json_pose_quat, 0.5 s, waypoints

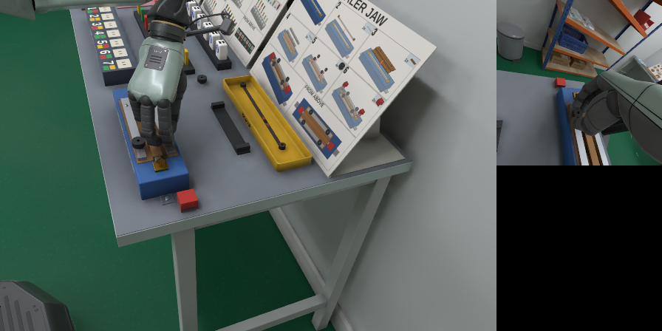R 584 -112 878, 0 0 -100, -72 -70 0, 19, tips 17 37 148, 31 74 149, 8 76 150, -13 52 68. Base. Camera 375 -690 1361, 42 61 -68, 86 -51 7
{"arm": {"position": [0.584, -0.112, 0.878], "rotation": [0.001, 0.921, -0.389, 0.003], "gripper": 0.019, "thumb": [0.017, 0.037, 0.148], "index": [0.031, 0.074, 0.149], "middle": [0.008, 0.076, 0.150], "ring": [-0.013, 0.052, 0.068]}, "base": [0.000, 0.000, 0.000]}

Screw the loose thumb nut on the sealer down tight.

{"arm": {"position": [0.583, -0.111, 0.877], "rotation": [0.000, 0.967, -0.255, 0.002], "gripper": 0.024, "thumb": [0.018, 0.034, 0.148], "index": [0.031, 0.078, 0.150], "middle": [0.008, 0.079, 0.150], "ring": [-0.013, 0.050, 0.073]}}
